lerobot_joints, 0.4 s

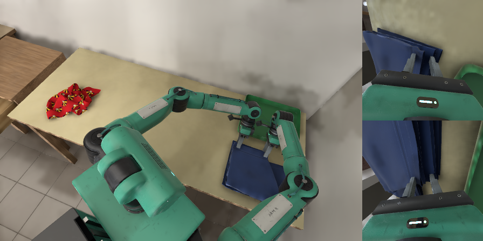R joints 85 14 -101 49 -81 105 99, 688 -184 53, -42 -20 -88, 80 38 -47, 38. L joints 80 5 -89 55 108 -90 -15, 630 -54 51, -41 -21 -89, 80 38 -46, 38. Torso joints 594. Base. Camera 40 -150 1006, 41 37 -84, 71 -71 4
{"right_j1.pos": 85.3, "right_j2.pos": 14.2, "right_j3.pos": -101.4, "right_j4.pos": 48.5, "right_j5.pos": -81.0, "right_j6.pos": 105.2, "right_j7.pos": 98.9, "right_grip.pos": 35, "left_j1.pos": 79.5, "left_j2.pos": 4.7, "left_j3.pos": -89.3, "left_j4.pos": 55.3, "left_j5.pos": 108.1, "left_j6.pos": -90.1, "left_j7.pos": -15.0, "left_grip.pos": 35, "t1.pos": 594.1, "forward.pos": 0.0, "left.pos": 0.0, "turn_left.pos": 0.0}

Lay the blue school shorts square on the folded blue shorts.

{"right_j1.pos": 85.4, "right_j2.pos": 15.5, "right_j3.pos": -101.4, "right_j4.pos": 50.9, "right_j5.pos": -80.8, "right_j6.pos": 105.3, "right_j7.pos": 100.0, "right_grip.pos": 26, "left_j1.pos": 79.4, "left_j2.pos": 4.8, "left_j3.pos": -89.3, "left_j4.pos": 56.8, "left_j5.pos": 108.0, "left_j6.pos": -90.0, "left_j7.pos": -13.8, "left_grip.pos": 26, "t1.pos": 593.8, "forward.pos": 0.0, "left.pos": 0.0, "turn_left.pos": 0.0}
